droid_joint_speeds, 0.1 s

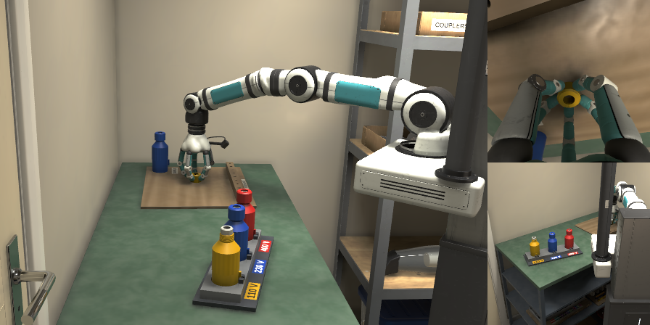R joints 0 78 32 0 70 -63, 809 -1 30, 0 0 -100, 46 89 0, 33, tips 0 -24 146, 23 -8 145, 14 20 146, -14 20 146, -23 -8 145. Torso joints 728. Base. Camera -265 1391 581, 51 -81 -27, -84 -55 4

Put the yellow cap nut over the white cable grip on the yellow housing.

[0.00, 0.00, 0.00, 0.00, 0.00, 0.00, 0.89, 0.000, 0.000, 0.000, 0.000, 0.000, 0.000, 0.000, 0.000, 0.000, 0.000, 0.000, 0.000, 0.000, 0.000, 0.000, 0.000, 0.000, 0.000, 0.00]
